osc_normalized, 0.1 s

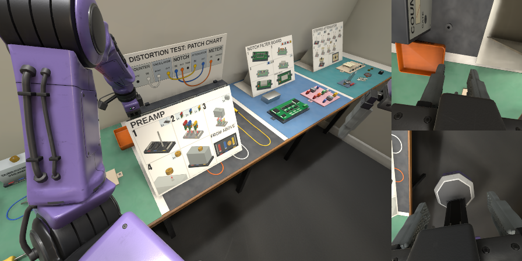R 477 -109 385, 0 0 -100, 0 -100 0, 94. L 376 534 158, 0 0 -100, -40 -92 0, 38. Base. Head 36 46. Camera 116 47 622, 56 41 -72, 59 -81 0

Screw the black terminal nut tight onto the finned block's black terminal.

[0.000, 0.010, -0.002, 0.000, 0.000, 0.000, -1.00, -0.001, 0.002, 0.001, 0.000, 0.000, 0.000, 0.19, 0.000, 0.000, -0.008, 0.000, 0.000]
